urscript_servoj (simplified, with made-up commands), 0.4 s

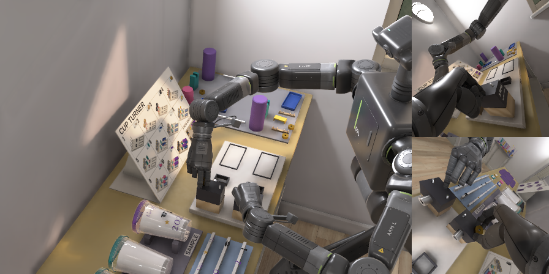R joints 82 19 -81 66 103 -63 -43, 550 2 926, 0 -1 -100, 11 99 -1, 15, tips 16 32 124, 24 61 124, 5 62 124, -10 40 59, -21 40 54. L joints 54 52 -65 100 132 -47 -74, 418 84 919, 1 -55 -84, -4 84 -55, 0, tips 21 -44 80, 17 -48 125, 6 -43 75, -10 -40 67, -22 -39 60. Torso joints 295. Base. Camera 669 1136 2029, -8 -77 -63, -100 6 6
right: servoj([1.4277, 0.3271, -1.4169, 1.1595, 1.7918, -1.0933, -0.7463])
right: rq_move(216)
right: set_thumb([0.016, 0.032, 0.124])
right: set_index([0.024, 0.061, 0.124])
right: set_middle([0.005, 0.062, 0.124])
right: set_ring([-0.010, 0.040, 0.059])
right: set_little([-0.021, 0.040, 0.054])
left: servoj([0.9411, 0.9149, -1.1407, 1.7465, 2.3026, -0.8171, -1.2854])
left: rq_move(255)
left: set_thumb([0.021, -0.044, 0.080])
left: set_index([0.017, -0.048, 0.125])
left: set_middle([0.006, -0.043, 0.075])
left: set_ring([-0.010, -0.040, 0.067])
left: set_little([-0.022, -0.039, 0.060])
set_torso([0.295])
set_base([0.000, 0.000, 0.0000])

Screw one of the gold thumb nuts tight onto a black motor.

right: servoj([1.4587, 0.3905, -1.4933, 1.3355, 1.5878, -0.9390, -0.2700])
right: rq_move(254)
right: set_thumb([0.019, 0.069, 0.105])
right: set_index([0.021, 0.044, 0.118])
right: set_middle([0.005, 0.045, 0.116])
right: set_ring([-0.010, 0.042, 0.057])
right: set_little([-0.021, 0.041, 0.051])
left: servoj([0.9328, 0.9076, -1.1536, 1.7336, 2.2864, -0.8146, -1.2932])
left: set_index([0.018, -0.038, 0.120])
left: set_little([-0.023, -0.039, 0.061])
set_base([0.000, 0.000, -0.0003])
